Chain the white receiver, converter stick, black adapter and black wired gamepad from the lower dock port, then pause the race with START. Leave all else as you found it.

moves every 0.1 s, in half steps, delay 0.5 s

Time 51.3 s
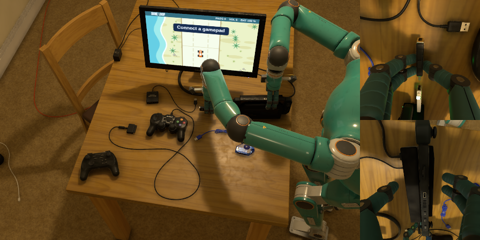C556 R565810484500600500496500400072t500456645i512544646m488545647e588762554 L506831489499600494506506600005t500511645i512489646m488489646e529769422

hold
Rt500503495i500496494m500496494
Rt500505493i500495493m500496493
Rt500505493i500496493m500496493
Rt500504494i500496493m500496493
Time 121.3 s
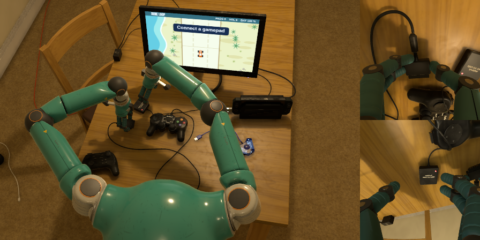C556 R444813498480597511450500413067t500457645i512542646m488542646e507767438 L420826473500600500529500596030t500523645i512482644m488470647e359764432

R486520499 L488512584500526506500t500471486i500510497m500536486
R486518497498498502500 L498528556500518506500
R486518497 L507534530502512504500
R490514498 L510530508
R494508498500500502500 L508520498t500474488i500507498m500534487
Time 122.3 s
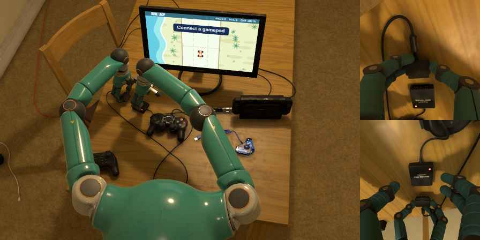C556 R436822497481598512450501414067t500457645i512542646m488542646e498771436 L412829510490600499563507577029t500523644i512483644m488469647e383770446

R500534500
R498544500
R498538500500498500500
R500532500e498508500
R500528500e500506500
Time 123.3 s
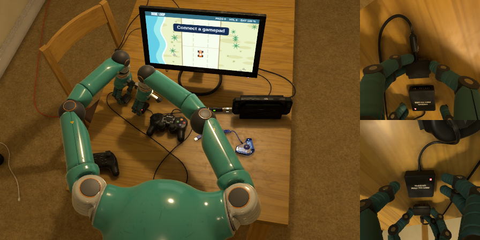C556 R435832496480597511450500413067t500457645i512542646m488542646e498776436 L413831510490600500563506577030t500523645i512482645m488470647e382770446

Rt500505500i500495501m500495500
Rt500505500m500495500
Rt500505500i500495500m500495500 Li500501500m500530489
Rt500505500m500495500
Rt500499500i500495500m500501500
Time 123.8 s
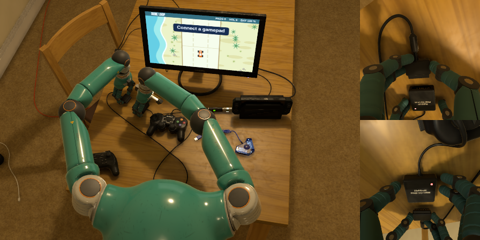C556 R435834496480597511450500413062t500460645i512541646m488539646e498777436 L413831510490600500563506577030t500523645i512482645m488470647e382770446

Rt500499500i500495500
Ri500495500
Ri500495500
Ri500495500
Ri500495500
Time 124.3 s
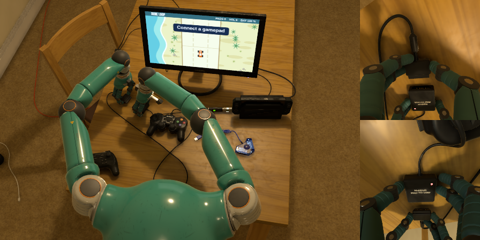C556 R435834496480597511450500413053t500466646i512538646m488534647e498777436 L413831510490600500563506577030t500523645i512482645m488470647e382770446

hold
Rt500506499m500496500
Rt500519495i500486497m500486497
Rt500530490i500476494m500477494
Rt500532488i500473493m500474493
Rt500532488i500472493m500473493
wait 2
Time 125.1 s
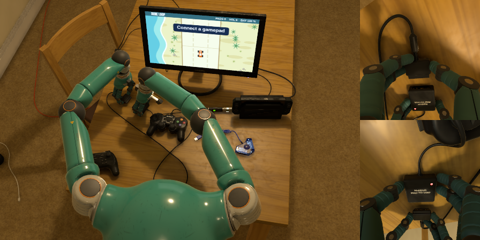C556 R435834496480597511450500413052t500466645i512535647m488535646e498777436 L413831510490600500563506577030t500523645i512482645m488470647e382770446

L508504496
L516506491502500498500
L519508487504500496500
L517506489
L514504493500500498500e498494498
L512502495t500480492i500500501m500530488
hold
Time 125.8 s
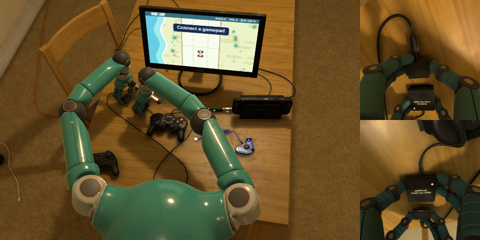C556 R435834496480597511450500413047t500469645i512533646m488533646e498777436 L414831509490600500563506577030t500523645i512482645m488470647e382770446

hold
hold
L502500498502500502500
L504500498504500504500
L506500498
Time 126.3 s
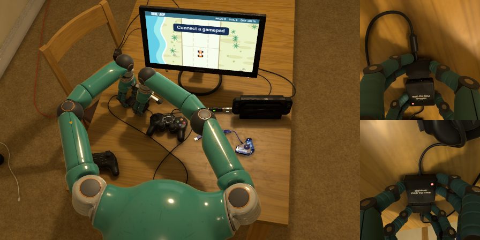C556 R435834496480597511450500413047t500469645i512533646m488533646e498777436 L418832507492600502563504577030t500523645i512482645m488470647e381770445

L506500496
L504500498
L502500498
L504500498498500498500
L504500498496500496500
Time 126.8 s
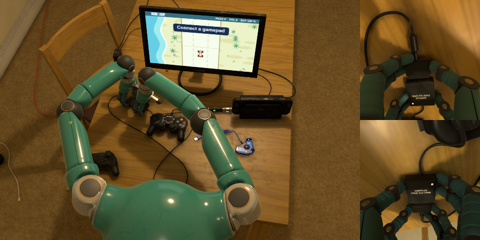C556 R435834496480597511450500413047t500469645i512533646m488533646e498777436 L419832506491600503563503577030t500523645i512482646m488470646e381770445

L504500498496502494500t500479492i500501500m500531488
L506500496496502494500t500476490i500504499m500534486
L508502496496500494500t500473487i500506498m500536484
L510502494t500471487i500507498m500537484
L510502494
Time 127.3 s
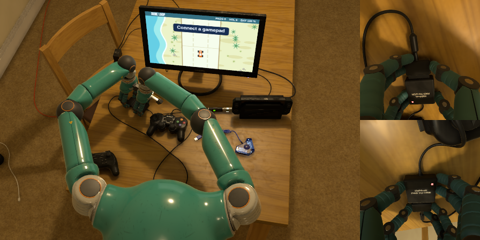C556 R435834496480597511450500413047t500469645i512533646m488533646e498777436 L420832506491600502563504578030t500523645i512482646m488470646e381769445

L510500494
L510500494
hold
hold
L512502495498502498500
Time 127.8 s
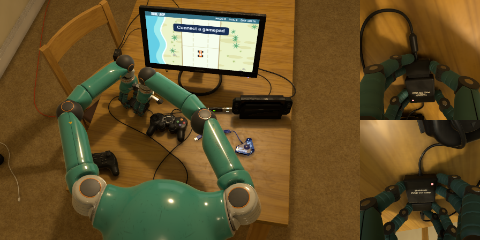C556 R436834496480597511450500413047t500469645i512533646m488533646e499777436 L420832505495600500563503577030t500523645i512483645m488470646e381770445

L514502493
L516500491498502496500
L516500491
L518502491496502498500
L521502489
L521502489496502496500
L518500491t500470486i500516493m500530491
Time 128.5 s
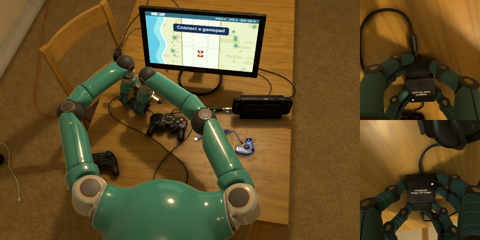C556 R436834496481598511450500413047t500469645i512533646m488533646e499777436 L421832505495600500563503577030t500523645i512483645m488470646e381770445

hold
L516500491
L510502494
L506502496
L502502500
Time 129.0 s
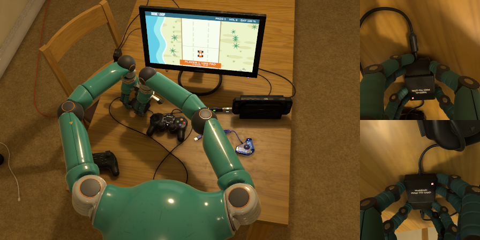C556 R436834496481598510450500413047t500469645i512533646m488533646e499777436 L422833504496600499564503577030t500523645i512483645m488470646e381770445

L496502502
L492502504
L490502504
L494502502
L498500500
L500500500
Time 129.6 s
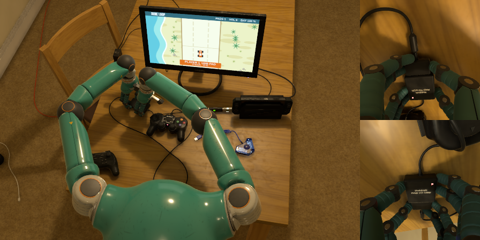C556 R436834496481598511451500413047t500469645i512533646m488533646e499777436 L422832505497600499564503577029t500523645i512483645m488469647e381771445

hold
hold
Rt500517495i500486497m500486497 Lt500484494i500507497m500516496
Rt500501500i500499500m500499500 L500502500t500501500i500501500m500501500
Rt500499500i500501500m500501500 Lt500501500i500499500m500499500
Rt500498500i500503500m500503500 Lt500502500i500497500m500498500
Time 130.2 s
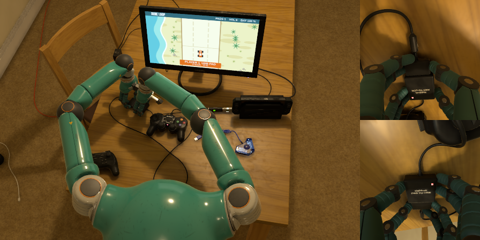C556 R435834496480597511450500413047t500469645i512533646m488533646e498777436 L421832505497600498564503577029t500523645i512484644m488469647e381771445

Rt500497500i500504500m500504500 Lt500503500i500496500m500496500
Rt500493500i500508500m500507500 Lt500509500i500487501m500493500
Rt500492500i500509501m500505500 Lt500511500i500481501m500491499
Rt500495500i500509501 Li500484501m500496499
Ri500508501 Li500492501m500501500
Ri500507501 Li500498501m500504500
Ri500507501
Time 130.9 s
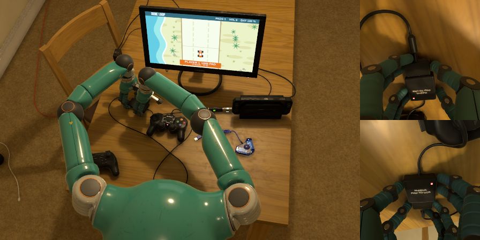C556 R435834497480597511450500413055t500464645i512535646m488537646e498777436 L421833505497600498564503577037t500527645i512480645m488465647e381771445

hold
hold
R498486500 L500490500m500501500
R500468498i500504500 L500482500
R502446496500502500500i500497499 L500472500
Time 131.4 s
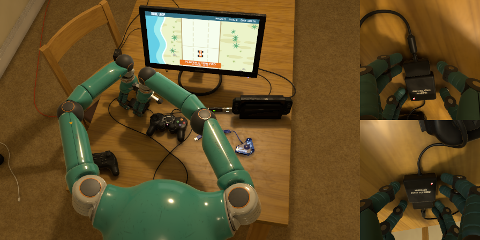C556 R435834497480597511450500413066t500458645i512542647m488541646e498777436 L421833505497600498564503577057t500537645i512463646m488463647e381771445

R508434490496502502500i500495499 L500466500
R519430477492504504500i500495500 L500464500
R532432463488508507500 L500464500
R542440454484510509500 L500460500
R546448448482510509500e582488510 L500456502
R549460442479512511500e584494508 L500456500
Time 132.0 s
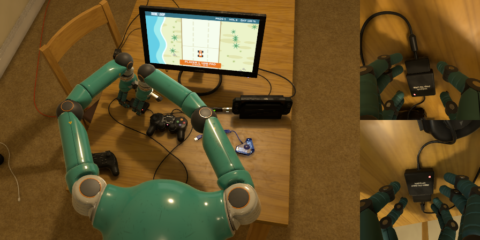C556 R436827496480597511450500414068t500458645i512546647m488541646e499774436 L421829505497600498564503577056t500537645i512464647m488464647e381769445

R551472436477514511500 L500454500
R555492434477514511500 L500456500
R553508438477512513500 L500456500
R544518450481510511500 L500466500
R530518463486508507500 L500474502
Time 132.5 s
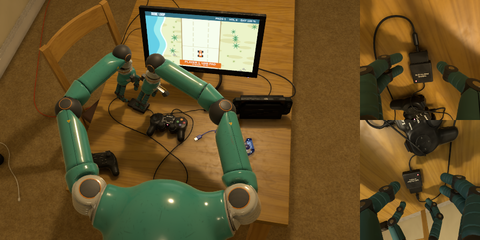C556 R443811487475597503445488418066t500458645i512541647m488541646e517768439 L421820505497600498564503577056t500537645i512464647m488464647e381764445

R513512481 L500488500
R504506494
L500500500
hold
R500502500
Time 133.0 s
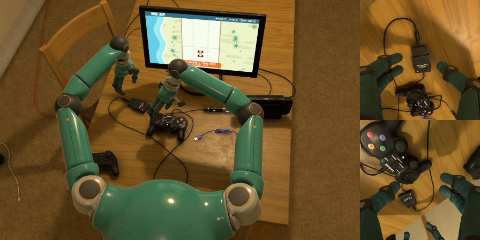C556 R458808470463592489437467430066t500458645i512541647m488541646e540774438 L421807505498600499564503577056t500537645i512464647m488464647e383759444

R500512500
R502524500
R504536500
R504542498
R502536498
R502528500
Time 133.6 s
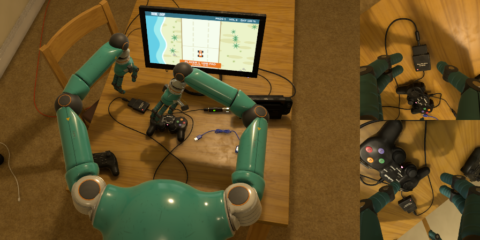C556 R460809467462591486437463432066t500458645i512541647m488541646e543776438 L421805505497600498564503576056t500537645i512464647m488464647e383758444

R500520500
R500516500
R500510500
R500506500e502496500
R500506500t500499501
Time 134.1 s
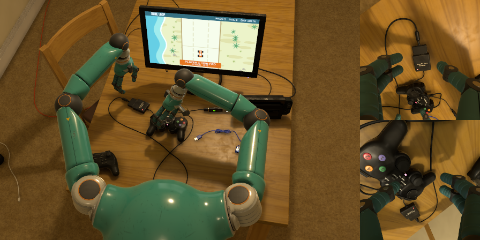C556 R460818467462591486437463432066t500458645i512541647m488541646e545782437 L421805505497600498564503576056t500537645i512464647m488464647e383758444

hold
hold
R498494500 L499496486
R500480500 L497490468
R500458500t500498500 L494484452
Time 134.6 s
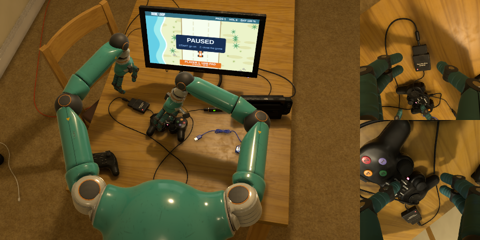C556 R460822467462591487436464432065t500459645i512541647m488541646e545783437 L421805505497600498564503576056t500537645i512464647m488464647e383758444

R500442498t500499500 L494482444
R499434482 L493480440
R498434462t500501500 L493480440e457484474
R495444442 L495480440e461484474
R495454432 L495480442e469486479
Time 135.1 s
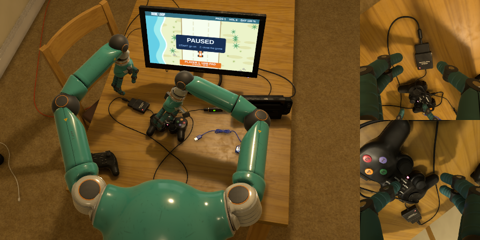C556 R460820467462592486437464432066t500458646i512541647m488541646e545782437 L421804502497600499564503576056t500537645i512464647m488464647e380758443

R497468442 L496484452e475488481
R496476458 L498490466
R497488480 L499496484
hold
R500500500 L500500500
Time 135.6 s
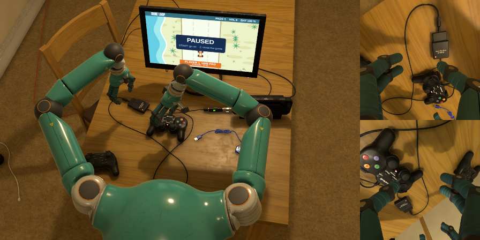C556 R460803459462591487437463432066t500458646i512541647m488541646e546774437 L419799485497600499564503576056t500537645i512464647m488464647e368754436

hold
hold
hold
hold
hold
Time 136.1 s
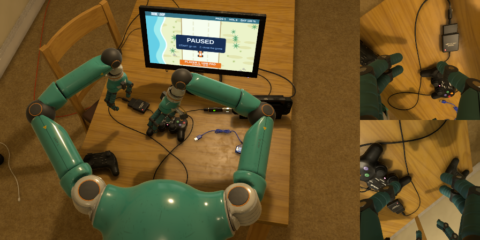C556 R459798450462591487436463432066t500458646i512541647m488541646e548771436 L418796477497600498564503577056t500537645i512464647m488464647e364752433

hold
hold
hold
hold
hold
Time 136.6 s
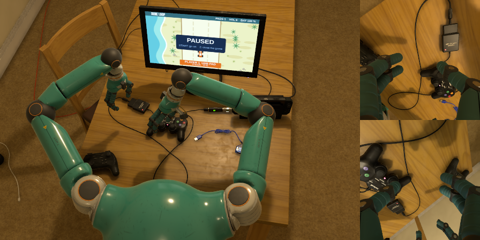C556 R459798450462591486437463432066t500458646i512541647m488541646e548771436 L418796477497600498564503576056t500537645i512464647m488464647e364752433

hold
hold
hold
hold
hold
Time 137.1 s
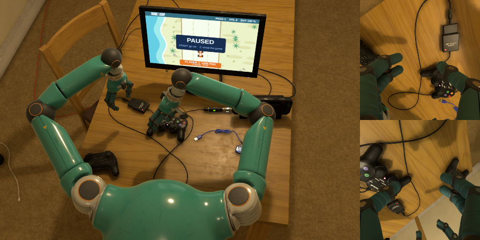C556 R459798450462591486437463432066t500458646i512541647m488541646e548771436 L418796477497600498564503576056t500537645i512464647m488464647e364752433

done
